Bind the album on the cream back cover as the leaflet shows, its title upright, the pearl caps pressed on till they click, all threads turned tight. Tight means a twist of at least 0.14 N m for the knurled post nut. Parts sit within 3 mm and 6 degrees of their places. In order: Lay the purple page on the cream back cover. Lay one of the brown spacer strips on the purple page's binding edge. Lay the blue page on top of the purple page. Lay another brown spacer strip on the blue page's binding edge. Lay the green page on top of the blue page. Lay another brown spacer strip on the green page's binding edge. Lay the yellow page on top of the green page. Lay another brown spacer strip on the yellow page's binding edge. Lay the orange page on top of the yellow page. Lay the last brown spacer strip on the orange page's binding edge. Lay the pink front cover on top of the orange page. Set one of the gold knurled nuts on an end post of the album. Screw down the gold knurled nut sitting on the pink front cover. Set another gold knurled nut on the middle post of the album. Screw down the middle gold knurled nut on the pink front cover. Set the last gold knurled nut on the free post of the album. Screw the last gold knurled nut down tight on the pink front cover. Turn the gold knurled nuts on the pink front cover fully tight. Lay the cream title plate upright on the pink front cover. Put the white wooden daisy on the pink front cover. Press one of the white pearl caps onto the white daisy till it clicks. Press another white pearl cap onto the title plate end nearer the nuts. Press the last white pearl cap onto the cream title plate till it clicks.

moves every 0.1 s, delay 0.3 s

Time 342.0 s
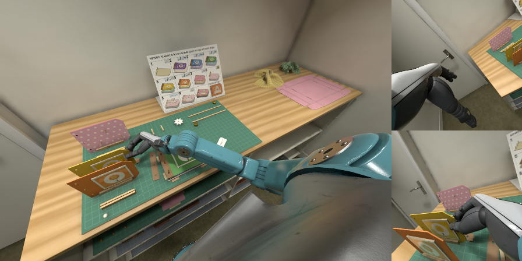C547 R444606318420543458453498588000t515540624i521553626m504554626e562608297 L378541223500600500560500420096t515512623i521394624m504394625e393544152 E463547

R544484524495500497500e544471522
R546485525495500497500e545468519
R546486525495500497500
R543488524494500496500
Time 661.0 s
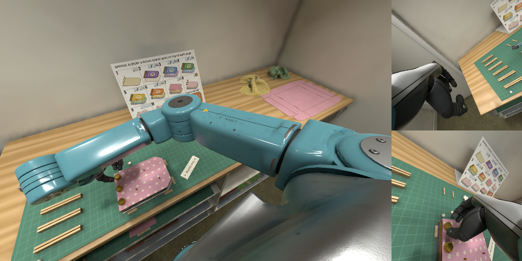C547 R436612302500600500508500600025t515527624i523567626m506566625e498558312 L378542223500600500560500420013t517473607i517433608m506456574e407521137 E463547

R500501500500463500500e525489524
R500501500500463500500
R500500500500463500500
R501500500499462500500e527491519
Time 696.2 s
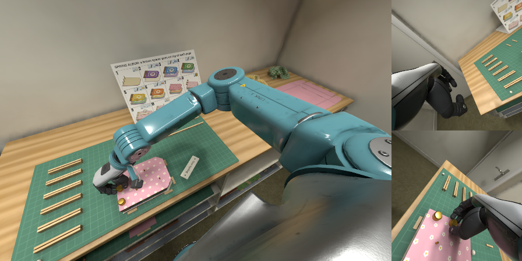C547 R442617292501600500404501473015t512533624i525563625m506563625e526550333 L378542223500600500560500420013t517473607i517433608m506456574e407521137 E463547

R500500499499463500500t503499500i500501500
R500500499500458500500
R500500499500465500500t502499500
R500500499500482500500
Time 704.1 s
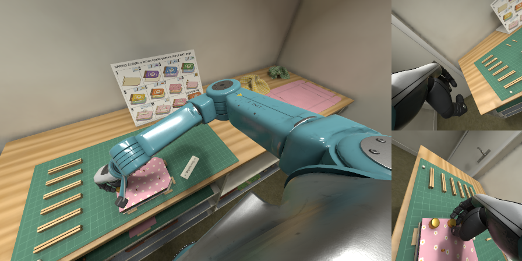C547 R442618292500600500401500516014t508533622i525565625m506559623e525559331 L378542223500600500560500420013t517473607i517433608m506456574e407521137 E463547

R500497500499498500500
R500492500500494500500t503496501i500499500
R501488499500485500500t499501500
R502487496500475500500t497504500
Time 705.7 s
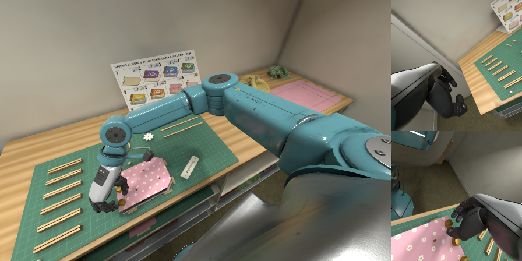C547 R447614282500600500455500411024t515528625i524566625m507566625e521554331 L378542223500600500560500420013t517473607i517433608m506456574e407521137 E463547

hold
hold
hold
R500501500t500506500i499497501m500496501
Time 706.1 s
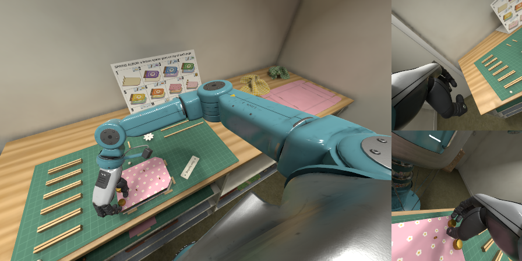C547 R447617282500600500467499406024t515528625i524566625m507566625e518558328 L378542223500600500560500420013t517473607i517433608m506456574e407521137 E463547

R501502499
Rt500506500i500495500m500495500
R500501500i500494500m500494500
R500502500t500500499i500494499m500499499
R500503500500502499500t500507498i499497499m500497498
R500503501500515499500t501517495i499494498m499494497e509494506
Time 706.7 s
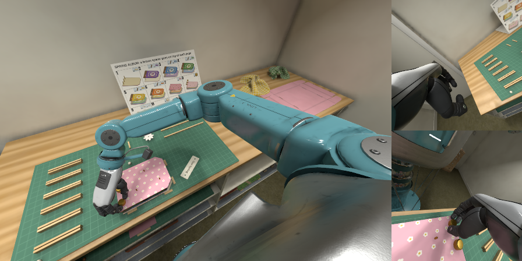C547 R447617281500600500467500406016t515532625i524563626m507562626e518558328 L378542223500600500560500420013t517473607i517433608m506456574e407521137 E463547

R500503501500530500500t503525491i498491496m499490495
R501503500500537500500t504525491i498489496m499489496
R501503500500538500500i498488496m500489495
R500502499499538500500t508523491e513501505
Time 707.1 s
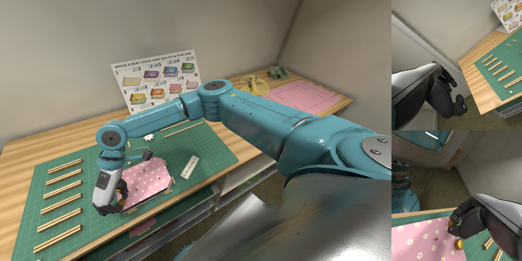C547 R447617281501600500459500409013t514533624i524561626m506561625e519557329 L378542223500600500560500420013t517473607i517433608m506456574e407521137 E463547

R500502499499538501500t510522492m499488495
R500502499500539501500t512523491i497491496
R500502499500539500500
R499502500500539500500t514522492i497491496
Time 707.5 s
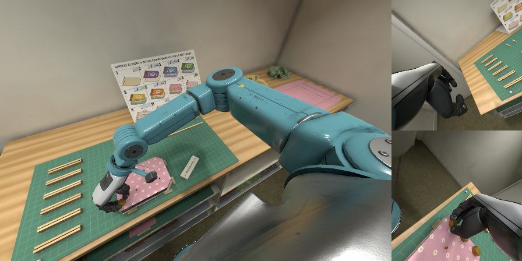C547 R447617282501600500418501443009t508536623i525558625m507561625e525553333 L378542223500600500560500420013t517473607i517433608m506456574e407521137 E463547

R499501501500537501500
R499501501500524501500t517522491m500488494
Rt517521492i496488496m500492496
hold
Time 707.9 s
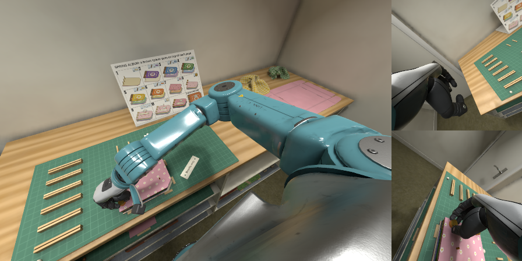C547 R447618281501600500400501495007t507536623i525557624m506560625e526561331 L378542223500600500560500420013t517473607i517433608m506456574e407521137 E463547

Rt516520492i496485494m500495498
Rt512516495i497488496m500497499
R499500497499498500500t505505499i499496499m500499500
R499500497499492500500t500499500i500501500m500501500
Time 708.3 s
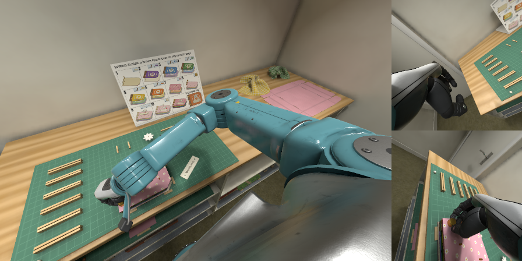C548 R447618282500600500401500515005t509538623i525561626m506555623e524565329 L378542223500600500560500420013t517473607i517433608m506456574e407521137 E463547

R499499497500477500500i500502500
R500499497500463500500t501499500i500502500m500502500
R501499498499458500500t501499500i500502500m500502500
R501498498499459500500t502495500i500504500m500506500e496466506
R500498497499461500500t504493501m501508501
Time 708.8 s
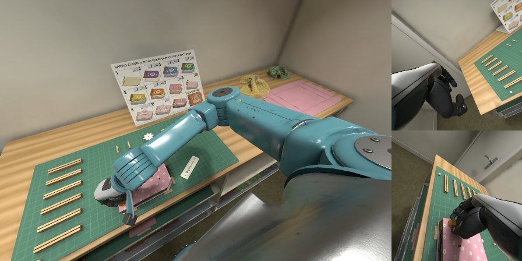C548 R447618282501600500400501506008t508536623i525562626m505557624e526563330 L378542223500600500560500420013t517473607i517433608m506456574e407521137 E463547

R499499499500463500500t505495501i499502500m501507501
R499500501500463501500i499499500
R499500501500459500500t502499501m500500501
R500499500499461500500t502499500
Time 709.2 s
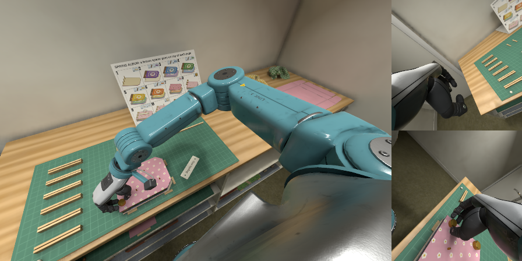C547 R448617281501600500417501444019t510531624i525566626m505563624e525551333 L378542223500600500560500420013t517473607i517433608m506456574e408521137 E463547

R500499498499476500500
hold
hold
hold
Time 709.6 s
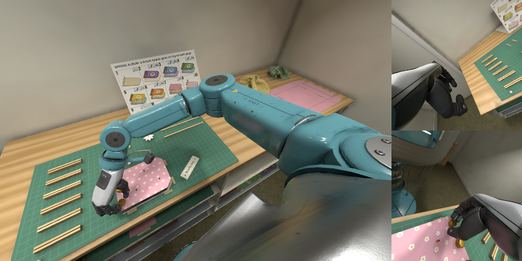C547 R447617281500600500460500408023t514528625i524566626m506566625e519555329 L378542223500600500560500420013t517473607i517433608m506456574e407521137 E463547

hold
R500501501t500503500i500495500m500496500
R500501502t500504500i500494500m500495500
Rt500504500i500494499m500494499
R500501500t500504500i500498499m500494499
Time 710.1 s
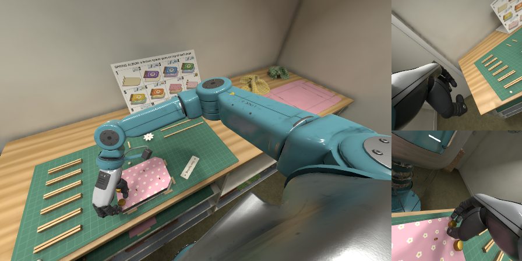C547 R447617281500600500467500406022t515528624i524566626m506565626e518556328 L378542223500600500560500420013t517473607i517433608m506456574e407521137 E463547

R500502500t500504500m500500499
R500503501500502500500t500504499i499496499m500498499
R500503501500515500500t501513496i499492498m500494497
R500503501500530500500t502520492i498488496m500489495e516488511
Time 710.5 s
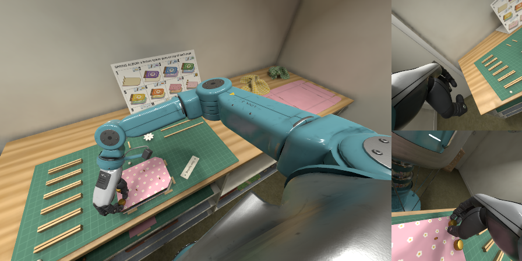C547 R447617281500600500467500406014t515532625i524561625m506560626e518556328 L378542223500600500560500420013t517473607i517433608m506456574e407521137 E463547

R500502501500536500500t503521492i498488496m499489495
R501502500500537500500i497488496
R501502500500536500500t506519493m499489495e512497505
R501502500500536500500t508519493
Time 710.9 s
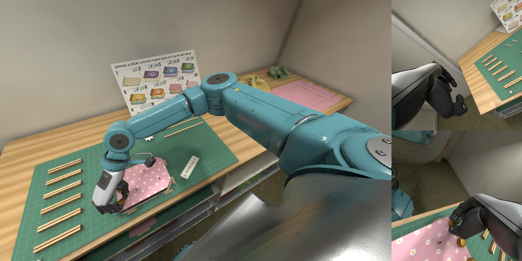C547 R447617282501600500442501419011t513534624i525560625m507560625e521554331 L378542223500600500560500420013t517473607i517433608m506456574e407521137 E463547

R500502501500538501500t511520492
R499502501500539501500
R499501501500539500500
R499501502500538500500t512519493m500487495
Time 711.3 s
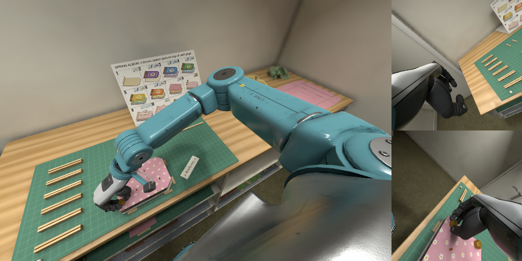C547 R447618281501600500409501458009t510535623i524557625m505561625e525552333 L378543223500600500560500420013t517473607i517433608m506456574e407521138 E463547

R499501502500527501500
R500501501500512501500
Rt513520492
hold
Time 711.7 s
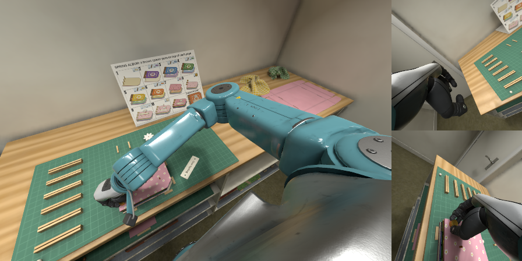C547 R447618281500600500401500511009t510535623i524557625m506561625e525561331 L378543223500600500560500420013t517473607i517433608m506456574e407521137 E463547

Rt511517494i498492497m499489495
Rt504507498i499496499m500496498
Rt499500500i500501500m500501500
Rt499499500
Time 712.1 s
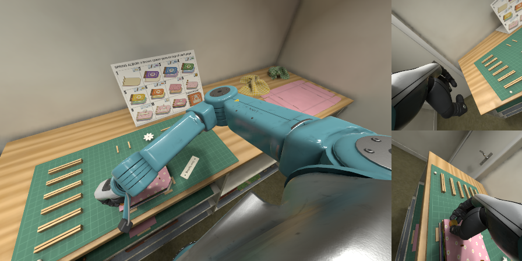C547 R447618281500600500401500516009t511535623i524557625m506560625e524563330 L378543223500600500560500420013t517473607i517433608m506456574e407521137 E463547

Rt500498500i500501500m500502500
Rt500498500i500502500m500502500
Rt501495500i500505499m500505500
Rt503494501i500507499m501506500
Rt505493502i499506500
Rt505493502i499503501
Rt505494502i499500501m500499501
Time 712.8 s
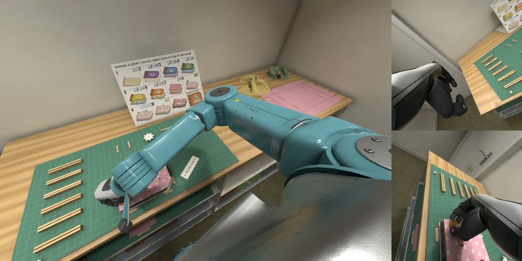C547 R447618282500600500401500516016t510532623i525562625m506564625e524563330 L378543223500600500560500420013t517473607i517433608m506456574e407521137 E463547

R501498499500498500500t505495501m500498500
R501493499500495500500
R499488502500486500500t501499500
R497487504500476500500t498503500
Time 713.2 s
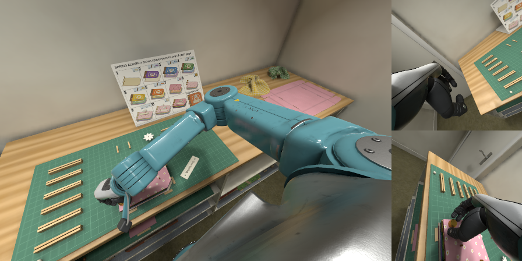C547 R447618282500600500401500516025t514527624i524567626m507568625e524563330 L378543223500600500560500420013t517473607i517433608m506456574e407521137 E463547

R496491507500469500500
R495497509500466499500
R494499511500465500500
R493499512499466500500
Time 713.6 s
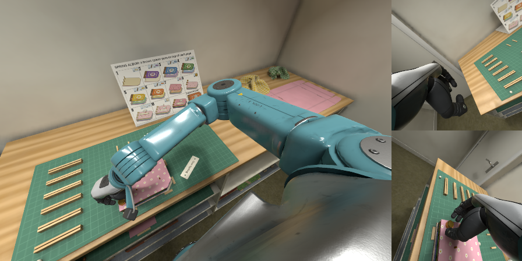C547 R447614282500600500400500501028t518524625i524566626m507567625e526558332 L378543223500600500560500420013t517473607i517433608m506456574e407521137 E463547

R493500512500466500500
R493500511500465500500
R494502509499465500500
R495504508499467500500
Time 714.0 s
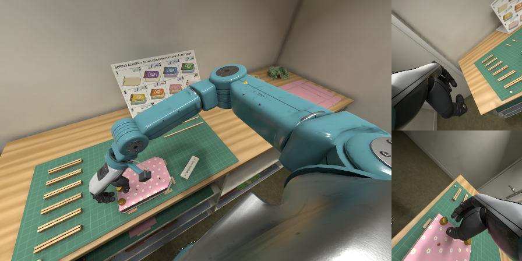C547 R444613287501600500414501448025t516527625i524566626m507567625e526550334 L378543223500600500560500420013t517473607i517433608m506456574e407521137 E463547

R497508505500473501500
R499512501500480501500
R500510500501488500500
R500504500
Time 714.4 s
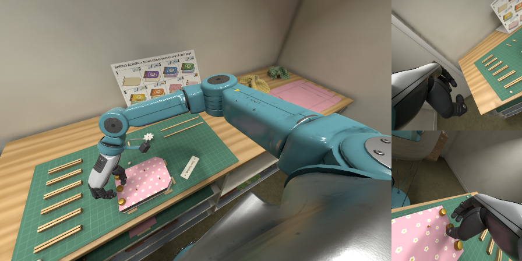C547 R442613291501600499449500414025t516527625i524566626m507567625e519555329 L378543223500600500560500420013t517473607i517433608m506456574e407521137 E463547

hold
hold
hold
R500501501t499505500i500494500m500496501
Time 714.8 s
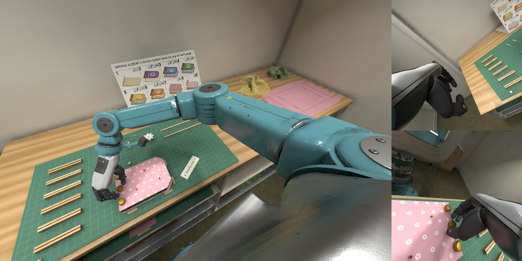C547 R441617291500600500467500405025t516527625i524566626m507567625e515558326 L378543223500600500560500420013t517473607i517433608m506456574e407521137 E463547

R500501502t499506500
R500502502t500506500i500494500m500495500
Rt500506499i500494499m500493499
R500502500t500501499i500498499m500496499
R500503500500503500500t501510497i499495498m499496498
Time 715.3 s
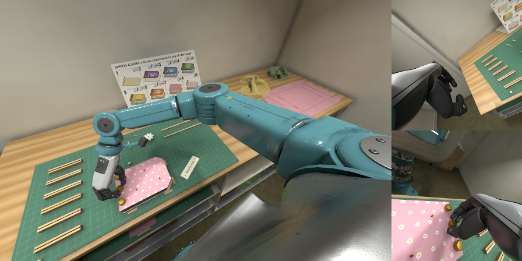C547 R441617292500600500467500406018t515530625i524562626m507564626e515559326 L378543223500600500560500420013t517473607i517433608m506456574e407521137 E463547

R500503500500515500500t502519494i498491497m499493496e511496508
R500503500500529500500t503525491i498488496m499490495
R500503500500537500500
R500502500500539500500m500490496
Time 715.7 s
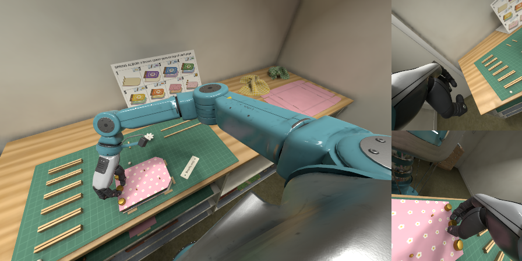C547 R441617292500600500466500406014t515532624i524560625m507561626e515559327 L378543223500600500560500420013t517473607i517433608m506456574e407521137 E463547

R500502500499538501500t507523491i497490496
R500502500499536501500t509522492m499489495e511495505
R500502500499537500500t511523492
R500502500500538500500t513522492
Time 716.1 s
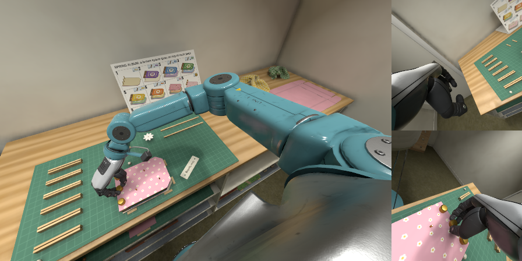C547 R442617292501600501426502433009t510535624i525557625m506561625e523553332 L378542223500600500560500420013t517473607i517433608m506456574e407521137 E463547

R499502500500539501500
R499501501500538501500t515521492i497490496m500488495
R499501501500526501500
Rt518521492
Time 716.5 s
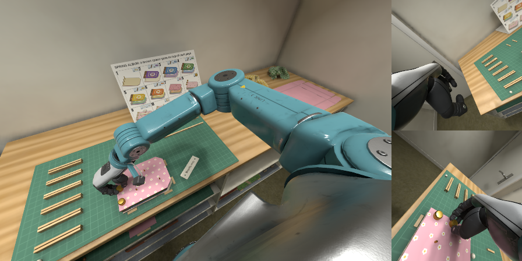C547 R442618292501600500402501479008t507536623i525557625m506561625e526554333 L378543223500600500560500420013t517473607i517433608m506456574e407521137 E463547

hold
Rt519522492i496489496
Rt513518494i497491497m499491496
Rt506507499i499496499m500496499
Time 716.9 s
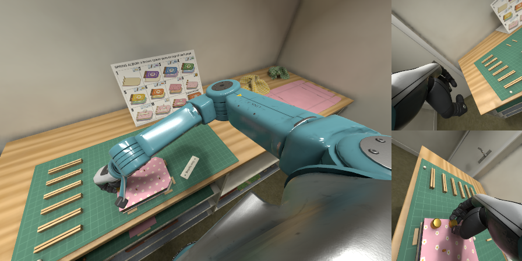C547 R442618292500600500401500515007t507536623i525557625m506560625e525559331 L378543223500600500560500420013t517473607i517433608m506456574e407521137 E463547

Rt500499500i500501500m500501500
hold
Rt501498500i500502500m500502500
Rt502498500i500502500m500502500
Rt503494500i500506500m500506500
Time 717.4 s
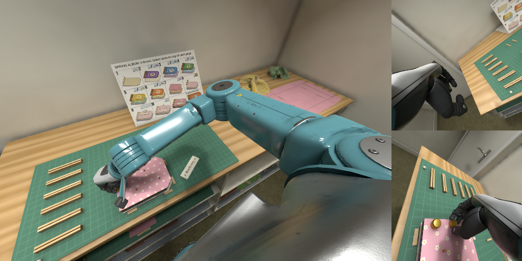C547 R441618292500600500401500515010t505535623i525558625m506561625e525559331 L378543223500600500560500420013t517473607i517433608m506456574e407521137 E463547

Rt507492501i500507500m500507500
Rt509492502i499505500m500507501
Rt510493502
Rt509495501i499500500m500499500
R501497500499498500500t507496501m500497500
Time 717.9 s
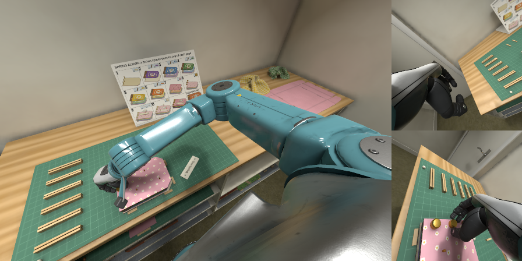C547 R441618292500600500401500516020t508531623i525564625m506566625e524559331 L378543223500600500560500420013t517473607i517433608m506456574e407521137 E463547

R500493500499494500500t501502500i499499500m500498499
R498488502500485500500t498510498i499496499m500497498
R498487505500475500500t498516496i499494498m500495498
R496491508500469500500t498499500i500501500m500501501
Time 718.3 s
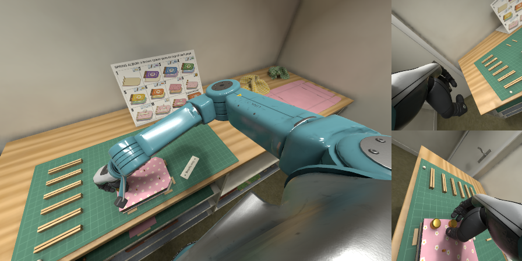C547 R442617292501600500401501515027t519525624i524566625m506568625e525559331 L378543223500600500560500420013t517473607i517433608m506456574e407521137 E463547

R495497511500467500500m500501502
R493499511500466500500
R493500512500465500500
R493500511500465500500
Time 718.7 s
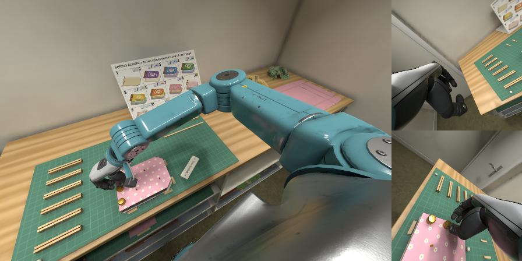C547 R441613294501600500402501482013t517535622i523562624m506565624e527552333 L378542223500600500560500420013t517473607i517433608m506456574e407521137 E463547

R494500510500465501500
R495502509500466501500
R496504508500467500500
R497509505500473500500
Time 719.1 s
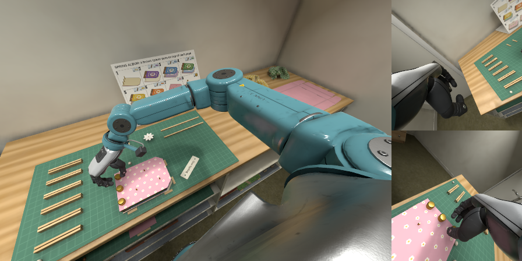C547 R438613299501600500422501437023t515528624i524566625m506566626e523553332 L378543223500600500560500420013t517473607i517433608m506456574e407521137 E463547

R498512502500481500500
R500510501500490500500
R500504500501496500500
hold
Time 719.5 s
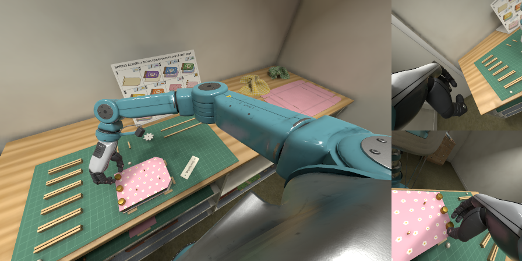C547 R436614302500600499459499409023t515528624i524566625m506566626e513558325 L378543223500600500560500420013t517473607i517433608m506456574e407521137 E463547

hold
hold
R500500501t500504501i500496501m500494500
R500501501
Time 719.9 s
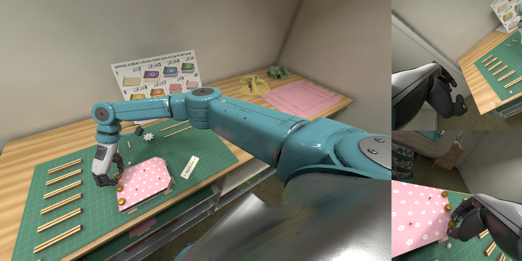C547 R436617302500600500468500405023t515528624i524566625m506566626e510559323 L378543223500600500560500420013t517473607i517433608m506456574e407521137 E463547

Rt500504500i500495500m500494499
R500501500t500506500i500493500m500494500
R500502500t500501500i500493500m500499500
R500503500500503500500t500506498i499497498m500497498
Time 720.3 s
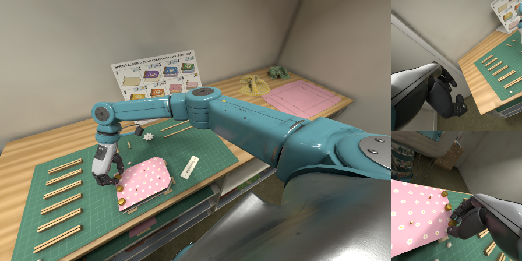C547 R436617302500600500467500405016t515531625i524562626m506561626e510559323 L378543223500600500560500420013t517473607i517433608m506456574e407521137 E463547

R500503501500515500500t501515495i498494497m500494496e514499510
R500503501500529500500t502524491i498491496m500490495
R501502501500537500500t503524491i498489496m499490495
R500502501500539500500i498489496m499489495e527488517
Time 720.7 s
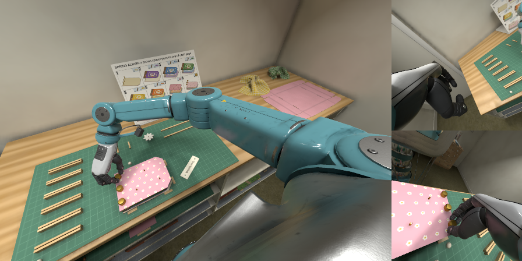C547 R436617302500600500463500407014t515531625i524560626m506560625e510559323 L378543223500600500560500420013t517473607i517433608m506456574e407521137 E463547

R500502501500538500500t506522492m499488495
R500502500500537501500
R500502500499536501500t509522492e510494505
R500502500499536501500
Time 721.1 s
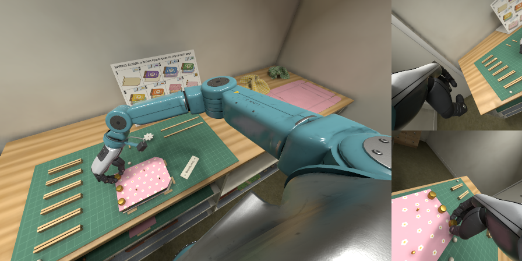C547 R436617302501600501422501438009t511534623i524558625m506559625e520556330 L378542223500600500560500420013t517473607i517433608m506456574e407521137 E463547

R500502500500537500500
R499502500500537500500
R499501500500526501500t510521492i497489496
R499501500500512501500
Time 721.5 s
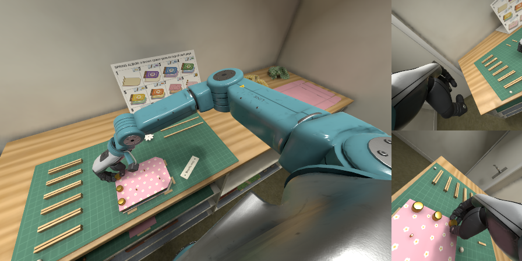C547 R436618302501600500401501485009t511535623i525558625m506559625e525552333 L378543223500600500560500420013t517473607i517433608m506456574e407521137 E463547

hold
Rt511522492
Rt510519493i497490496m500490495
Rt504508498i499496499m500496498
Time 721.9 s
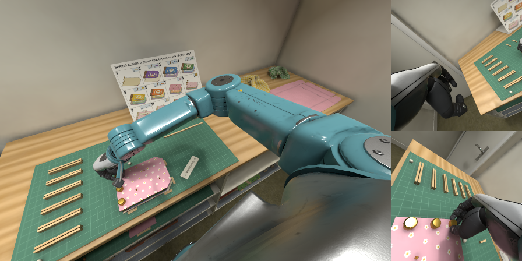C547 R436618302501600500401500515009t511535623i525558625m506559625e524556332 L378542223500600500560500420013t517473607i517433608m506456574e407521137 E463547

Rt500499500i500501500m500501500
Rt500499500
Rt500499500i500502500m500501500
Rt500498500i500502500m500502500
Rt501496500i500505500m500505500
Rt503494500i499506500m500506500
Rt504493501
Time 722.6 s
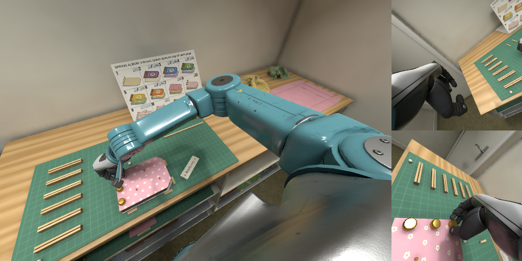C547 R436618302500600500401500516014t511532624i525561625m506561625e524556332 L378543223500600500560500420013t517473607i517433608m506456574e407521137 E463547

Rt505494501
Rt505495501m501501500
R501498500
R501495500
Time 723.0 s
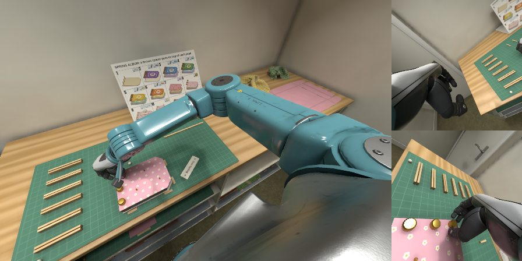C547 R436618302500600500401500516024t513528624i524566625m506567625e524556332 L378543223500600500560500420013t517473607i517433608m506456574e407521137 E463547

R500489500t500500501
R499485500t498502500
R500489500t498503500
hold
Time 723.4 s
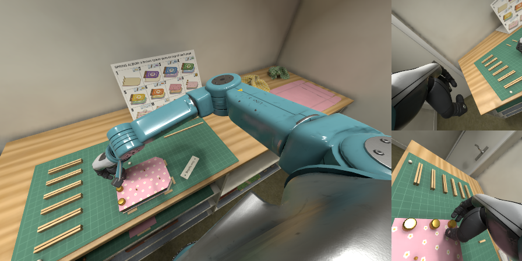C547 R436616302500600500401500516028t517524624i524567625m507567625e524555332 L378543223500600500560500420013t517473607i517433608m506456574e407521137 E463547

R500499500
hold
Rt500501500i500499500m500499500
R500500500500491500500
R500501500500480500500
